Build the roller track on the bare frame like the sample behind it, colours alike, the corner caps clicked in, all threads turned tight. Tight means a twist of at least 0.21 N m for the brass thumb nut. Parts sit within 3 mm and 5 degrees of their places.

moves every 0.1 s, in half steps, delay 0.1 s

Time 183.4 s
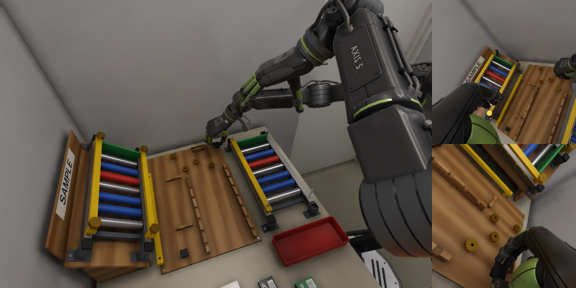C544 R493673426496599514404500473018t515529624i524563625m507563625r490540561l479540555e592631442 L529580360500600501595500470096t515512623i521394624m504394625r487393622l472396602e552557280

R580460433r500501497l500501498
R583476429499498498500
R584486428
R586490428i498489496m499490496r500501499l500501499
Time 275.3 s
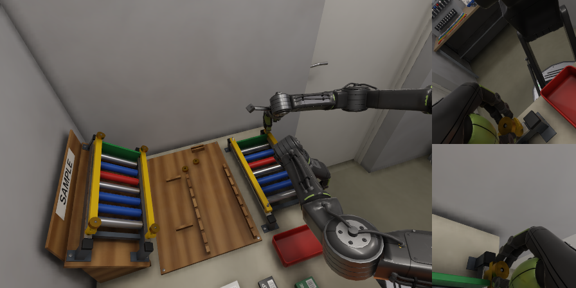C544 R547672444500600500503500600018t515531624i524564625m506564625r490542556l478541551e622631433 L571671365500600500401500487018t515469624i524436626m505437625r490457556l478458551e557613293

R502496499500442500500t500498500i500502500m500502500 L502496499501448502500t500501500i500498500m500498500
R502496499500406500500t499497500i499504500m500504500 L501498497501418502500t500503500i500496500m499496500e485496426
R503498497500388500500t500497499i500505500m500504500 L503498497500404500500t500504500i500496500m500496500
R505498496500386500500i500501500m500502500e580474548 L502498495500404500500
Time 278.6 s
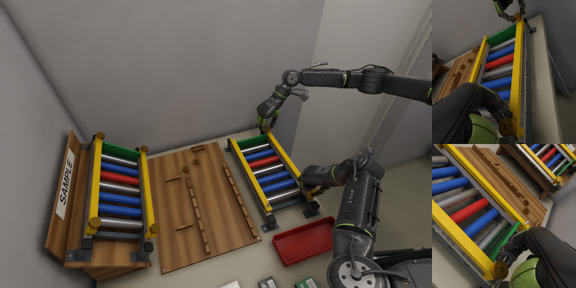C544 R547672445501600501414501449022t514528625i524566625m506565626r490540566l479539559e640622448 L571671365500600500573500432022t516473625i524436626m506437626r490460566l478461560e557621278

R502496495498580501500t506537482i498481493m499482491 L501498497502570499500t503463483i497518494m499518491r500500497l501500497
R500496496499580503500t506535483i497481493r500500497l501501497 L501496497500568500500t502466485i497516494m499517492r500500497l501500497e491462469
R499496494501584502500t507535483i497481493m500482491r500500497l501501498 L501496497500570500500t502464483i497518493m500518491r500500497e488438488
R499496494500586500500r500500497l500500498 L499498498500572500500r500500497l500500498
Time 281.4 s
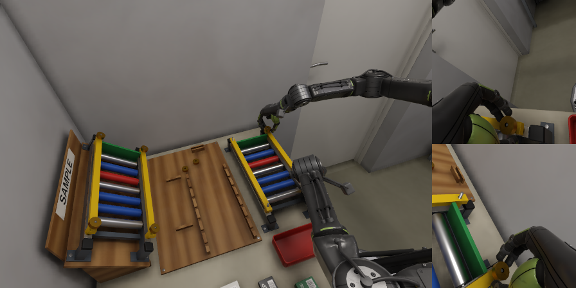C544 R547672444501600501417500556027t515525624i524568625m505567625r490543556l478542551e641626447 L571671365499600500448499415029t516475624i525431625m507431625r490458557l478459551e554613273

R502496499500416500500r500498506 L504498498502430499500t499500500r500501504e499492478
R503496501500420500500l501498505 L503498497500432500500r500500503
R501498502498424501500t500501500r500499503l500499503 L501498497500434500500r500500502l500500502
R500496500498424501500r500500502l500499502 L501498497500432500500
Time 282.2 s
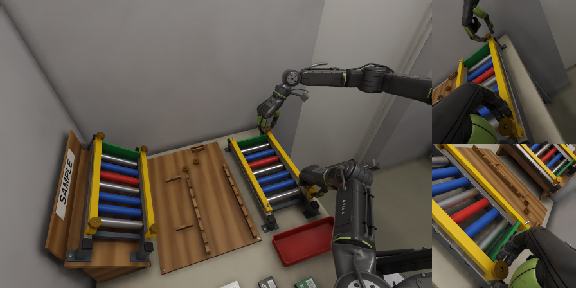C544 R547672445501600500418501443028t515525624i524568625m506568625r490541563l478540558e640621448 L571671365500600500549501413029t515475624i524432625m507431625r491460564l479461558e556618270

R503498497501456502500r500500502 L502498499501414502500
Rl500499501 L502496499501428502500l501500501
Rl500499501 L504498498498456501500
R503496497502500499500
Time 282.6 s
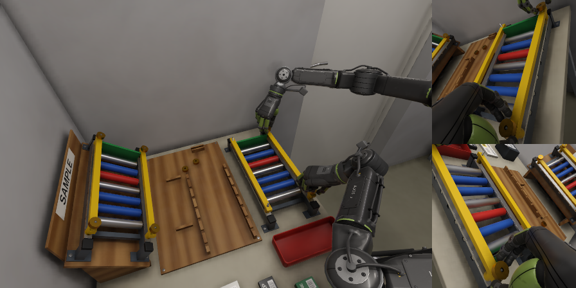C544 R547672444500600500435500424028t515525624i524568625m506568625r490541565l478540559e632621444 L571671366500600501589501454029t515475624i524432625m507431625r491460566l479461559e559626283

R500496496 L500498496500498500500
L500498496
R501498497500500500500 L501498497500500500500
hold
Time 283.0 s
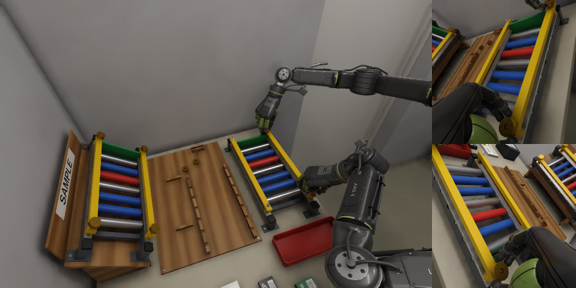C544 R547672444500600501435501424028t515525624i524568625m506568625r490541566l478539559e632621444 L571671365500600501590501457029t515475624i524432625m507431625r491460566l479461560e560627285

R504498498500502500500t500503500i500496500m500495500 L502498499500502500500t500496500i500505500m500505500
R504496498500510500500 L501498497500510500500
R501496497500526500500t500503500i500496500m500495500 L501500497500526500500i500505500m500505500e491484480
R502498499500554500500t500503501i500501500m500501500 L501500497500548500500m500501500
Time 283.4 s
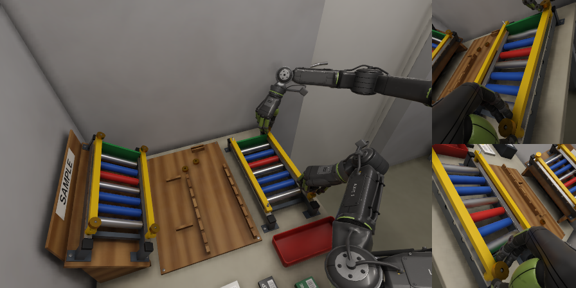C544 R547672444500600500433500426023t515527624i524566625m506565625r490541566l478539559e633621445 L571671365500600501589501454024t515473624i524436626m507435625r491460566l479461560e559626284

R504498498500576500500t501510498i499495499m500495498 L500498496499564498500t501483495i498508497m499508497r500500498l500500498
R503496497500582500500t503524492i498488496m500488495r500500497l501500498 L500498496500570500500t503469488i497514494m499514493r500500497
R502496495500580500500t504531487i497482494m499483492 L501498497500568500500t503463484i497518493m499517492l500500497
R502496495498578501500t505533485i497481493m499482491r500500497l501500497 L499496498500566500500t502465484r500500497e488464464
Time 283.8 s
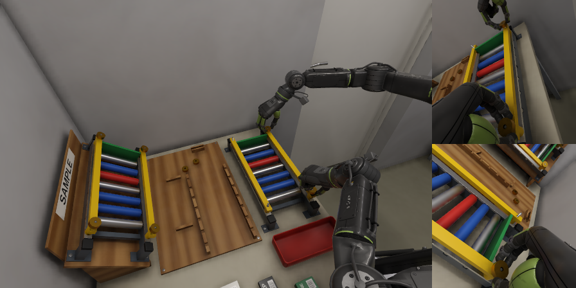C544 R547672445501600501403501474019t514530624i524565625m507565625r490541564l479539558e644621449 L571671365500600500555500417018t517470624i523438625m506437625r491460564l479461558e557621274

R500496496498578501500t505534484i497481493m499481491r500500497 L498496496502568499500i497518493m499517492r500500497l501500498
R500496496500580500500t506533484l501500498 L498498496502570499500t501465484l501499498e489446485
R500496496500580500500i497480493r500500497l500500498 L499498498500570500500i497518493r499500497l500499498
R500496496500580500500l500500498 L497496497500568500500
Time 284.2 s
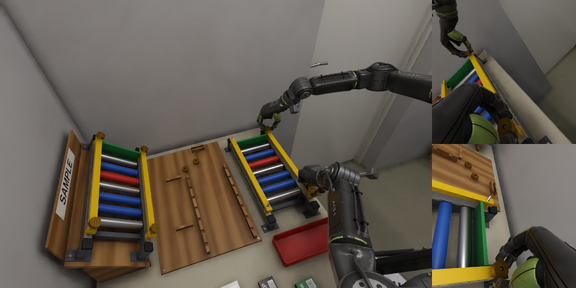C544 R548672445501600500405501533018t514531623i524565625m506563625r490540561l479539555e647621450 L571671365500600499507499400017t517470624i522438625m505437624r491460561l479460555e554612268

R500496496500582500500m499483492r500501497l500500498 L497496497500568500500t500466484r500499497l500500498
R498494496500582500500 L497496499502570499500t500467486m501516493l500499498e502514519
R498494496499588498500t505532486i498481493m499485493r500501498l500501498 L498496501502576499500t499468486i498517493r500499498e509556526
R498496496501596497500 L498496501502582499500
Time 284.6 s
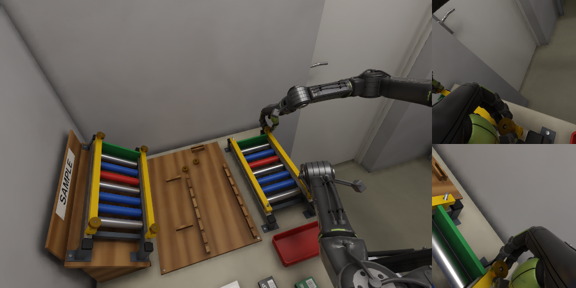C544 R547672444500600500441500581017t515531623i523564625m505562624r490541558l479539553e639625446 L571671365500600499456499410018t518470624i523438625m505437625r490459558l479459553e554608270

R498494496501590497500t505531486i498482493r500501498 L498496501499588498500t498470487i498516494m500515493r499499499l500499498
R499494498500578500500t505530487i497483494m500487494l500501499 L498496501500596500500t498471488i498515495
R499494498500552500500 L500496500500590500500m499514494r500499499
R499494498501522497500 L500496500500576500500t497472489i497514495r500498499
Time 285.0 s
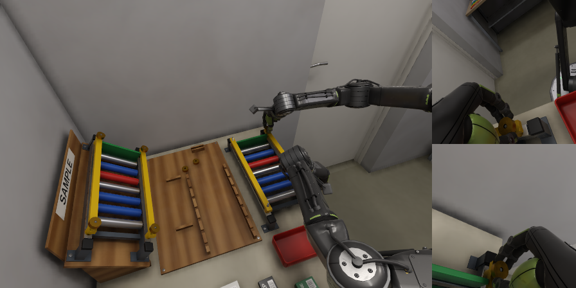C544 R547672444499600500499500600017t514530623i524564625m505562625r490542556l478541551e624629436 L571671365500600500409500458018t517470624i525438625m507436625r490458556l478458551e556616282

Rt506529487i497484494r499501499l500501499 L501496502500552500500t497473490
Rt506529488 Lt497475490
Ri498484494 L501496502500506500500i497513495m500514494
Rt505531487i498483494m501487494
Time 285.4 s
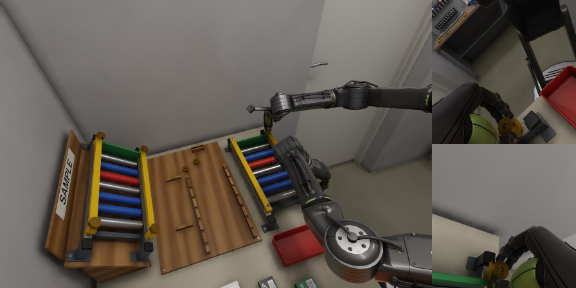C544 R547672444500600501504499600018t514530623i523564625m505562624r490543555l478542551e622629434 L571671365500600500401500487018t516470624i524438625m506436625r490457556l478458550e558616293

Rt505530488
R499494498498496501500t502515496i499492498m500494498 L501496502500494500500t498488496i499507498m499507497
R499496498498488501500t500499500i500501500m499500500 L501496502500486500500t500501500i501500500m499500500
R500496500499458498500t500498500i500503500m499502500 L501496502500462500500t500502500i500498500m499498500
